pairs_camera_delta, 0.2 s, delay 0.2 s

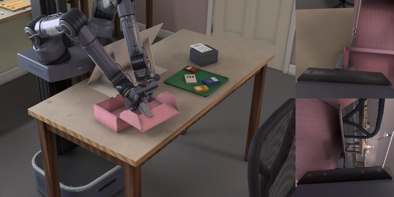R 8 71 1882, 62 70 -35, 30 -63 -72, 2. L 19 44 2091, 27 94 23, -72 35 -60, 9. Base. Camera 1897, 0 -87 -50

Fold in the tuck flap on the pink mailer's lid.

R: position x=+0 y=+1 z=-1 rotation rx=-0.9 ry=+0.5 rz=-0.8 grip=+38 | L: position x=+0 y=+7 z=+4 rotation rx=-0.7 ry=-0.1 rz=-0.8 grip=-2 | base forward=+0 left=+0 turn_left=+0.0
